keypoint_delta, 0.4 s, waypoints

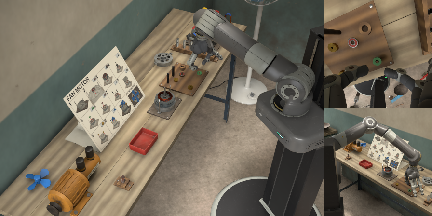R 193 1375 1806, 0 100 0, 77 0 64, 35, tips 0 -34 162, 30 122 159, 0 24 158, -30 122 159. Base. Camera 1442, 0 68 73, 100 1 0

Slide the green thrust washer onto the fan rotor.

R499511500496501497503501503t500501496i500502497m500506502r500502497 B500500500
